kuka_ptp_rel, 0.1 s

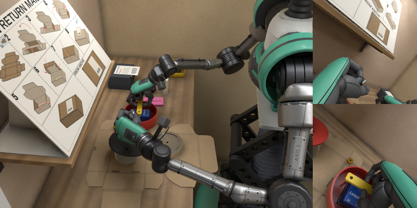R joints 28 14 -42 100 6 -76 35, 506 -21 73, 2 1 -100, 99 17 3, 7, tips 18 31 106, 19 62 108, 6 45 63, -10 43 56, -22 42 51. L joints -7 43 -2 109 128 -26 -13, 480 184 224, 22 -96 -17, -95 -18 -25, 0, tips 9 -38 125, 20 -38 72, 6 -37 71, -9 -37 59, -22 -38 55. Torso joints 319. Base. Camera 238 883 839, 17 -76 -62, -98 -22 0

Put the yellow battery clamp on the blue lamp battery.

R: PTP_REL {A1 -0.86, A2 0.51, A3 1.20, A4 -0.07, A5 2.32, A6 2.10, A7 -0.50}
R: GRIP(0.0)
L: PTP_REL {A1 -0.02, A2 0.02, A3 -0.01, A4 0.05, A5 -0.01, A6 0.04, A7 0.01}
